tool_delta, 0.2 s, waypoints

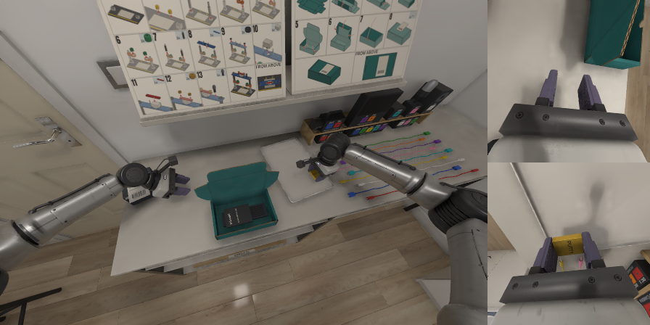R 309 587 367, 0 100 1, -36 -1 93, 43. L -221 547 286, 69 71 17, 24 0 -97, 38. Base. Head -14 54. Camera 669, 0 81 59, 100 0 0

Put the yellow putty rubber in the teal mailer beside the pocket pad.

R550420484500500499496 L500500500 B500501500 E499500
